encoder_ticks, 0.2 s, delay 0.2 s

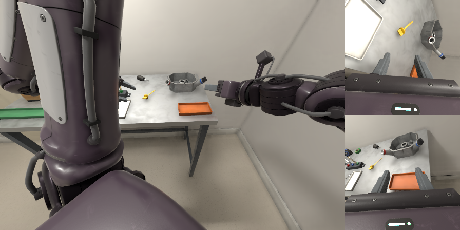R joints 92 19 -71 102 -46 -14 -59, 505 197 160, 40 82 -41, 80 -53 -28, 57. L joints 157 -6 80 140 77 16 27, 298 476 116, 73 11 -67, 67 -24 70, 54. Torso joints 472. Camera 115 57 388, 54 49 -69, 67 -74 0
3094,2266,1239,3212,1528,1884,1378,57,3838,1979,2961,3644,2929,2235,2353,54,472

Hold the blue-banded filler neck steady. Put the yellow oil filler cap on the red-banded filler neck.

3053,2210,1215,3117,1609,1857,1355,50,3808,1997,2999,3647,2921,2146,2158,46,472
